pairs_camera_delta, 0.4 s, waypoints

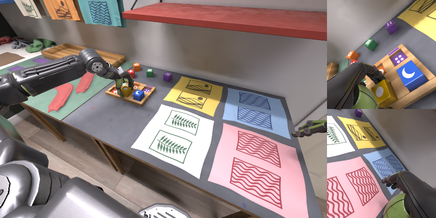R 371 109 313, 0 71 70, 0 -70 71, 96, tips 15 -12 123, 21 106 124, 4 106 125, -13 107 122, -28 104 102. L -186 -90 645, 0 70 71, -42 65 -64, 56, tips 15 -11 124, 24 -83 126, 6 -83 125, -10 -40 66, -21 -40 59. Base. Head 25 45. Camera 429, 0 -71 -71

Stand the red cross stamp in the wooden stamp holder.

R: position x=+0 y=+0 z=+0 rotation rx=+0.1 ry=+0.0 rz=+0.0 | L: position x=+0 y=-25 z=-25 rotation rx=+0.0 ry=-0.3 rz=+0.3 grip=+1 thumb thumb_x=+0 thumb_y=+0 thumb_z=+0 index index_x=+0 index_y=+0 index_z=+0 middle middle_x=+0 middle_y=-1 middle_z=+0 ring ring_x=+0 ring_y=+0 ring_z=+0 little little_x=+0 little_y=+0 little_z=+0 | base forward=+0 left=+0 turn_left=+0.0
